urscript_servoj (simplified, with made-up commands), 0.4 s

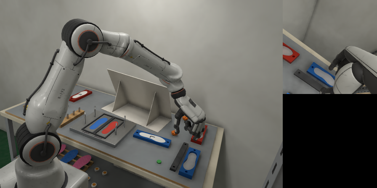R joints 31 17 100 -53 58 64, 536 -388 146, 0 6 -100, 2 -100 -6, 41, tips 22 23 176, 22 109 178, 9 62 106, -14 57 94, -30 56 85. Torso joints 501. Base. Camera -344 -496 683, 85 34 -39, 42 -90 11
servoj([0.5424, 0.3019, 1.7410, -0.9240, 1.0178, 1.1092])
rq_move(178)
set_thumb([0.022, 0.023, 0.176])
set_index([0.022, 0.109, 0.178])
set_middle([0.009, 0.062, 0.106])
set_ring([-0.014, 0.057, 0.094])
set_little([-0.030, 0.056, 0.085])
set_torso([0.501])
set_base([0.000, 0.000, 0.0000])

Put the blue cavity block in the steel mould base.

servoj([0.6273, 0.3983, 1.7804, -1.0232, 0.8313, 1.2716])
set_ring([-0.015, 0.057, 0.094])
set_little([-0.030, 0.055, 0.085])
